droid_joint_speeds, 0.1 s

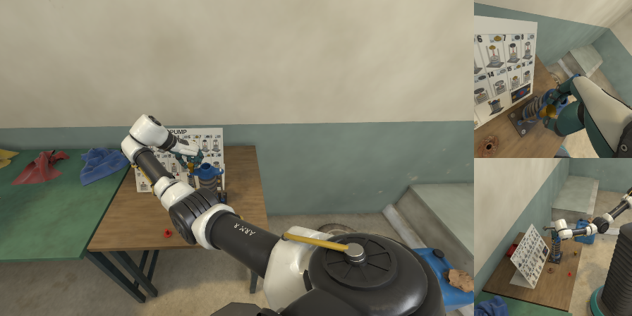R joints 56 -4 45 -40 -109 98, 591 -298 243, 1 0 -100, -25 -97 0, 21, tips 16 28 124, 24 64 125, 6 64 125, -10 43 56, -22 42 51. Torso joints 444. Base. Head -42 41. Camera 57 -60 756, 56 -50 -65, -67 -75 0

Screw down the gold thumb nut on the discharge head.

[-0.58, 0.01, 1.11, -0.01, 0.55, -1.57, 0.72, -0.002, -0.021, 0.003, 0.001, 0.020, 0.002, 0.000, 0.023, 0.003, 0.000, 0.000, 0.000, 0.000, 0.000, 0.000, 0.000, 0.000, 0.000, 0.00, 0.00, 0.00]
